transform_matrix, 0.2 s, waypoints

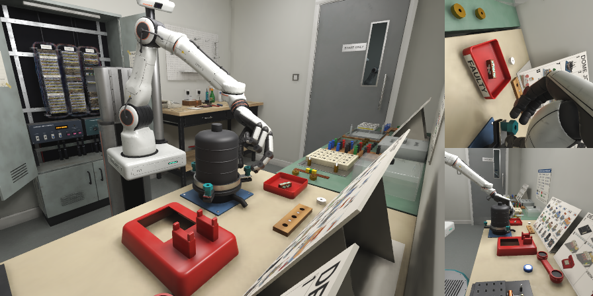R 630 153 94, 19 -54 -82, 94 33 -1, 30, tips 21 42 176, 34 93 177, 9 93 177, -14 57 93, -30 56 84. Base. Camera 1123 -361 361, -74 61 -29, 63 77 1
matrix: -0.277 0.942 0.187 0.630 0.770 0.334 -0.544 0.153 -0.575 -0.007 -0.818 0.094; gripper: 0.030; thumb: 0.021 0.042 0.176; index: 0.034 0.093 0.177; middle: 0.009 0.093 0.177; ring: -0.014 0.057 0.093; little: -0.030 0.056 0.084
base: 0.000 0.000 0.000

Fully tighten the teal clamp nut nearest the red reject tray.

matrix: -0.277 0.942 0.189 0.631 0.769 0.335 -0.544 0.152 -0.576 -0.006 -0.818 0.087; gripper: 0.026; thumb: 0.021 0.044 0.177; index: 0.034 0.090 0.178; middle: 0.009 0.089 0.178; ring: -0.014 0.057 0.094; little: -0.030 0.056 0.085
